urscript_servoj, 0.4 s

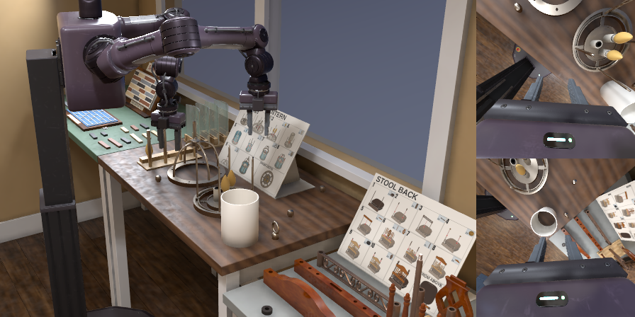R joints 126 52 -128 97 -79 20 62, 500 -329 364, 0 0 -100, 93 -38 0, 38. L joints 95 5 -109 119 -71 -5 74, 282 -25 227, 0 0 -100, 79 -62 0, 50. Torso joints 926. Base. Camera -79 -1969 990, 28 88 -38, 95 -30 0
servoj([2.1978, 0.9103, -2.2421, 1.6885, -1.3710, 0.3408, 1.0749]) # right
rq_move(168) # right
servoj([1.6585, 0.0892, -1.9095, 2.0696, -1.2348, -0.0834, 1.2841]) # left
rq_move(139) # left
set_torso([0.926])
set_base([0.000, 0.000, 0.0000])

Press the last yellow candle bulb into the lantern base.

servoj([2.1962, 0.9132, -2.2444, 1.6864, -1.3684, 0.3392, 1.0702]) # right
servoj([1.6773, 0.4437, -2.0209, 2.2974, -1.1970, -0.1934, 1.3200]) # left
set_torso([0.927])
set_base([0.000, 0.000, 0.0002])
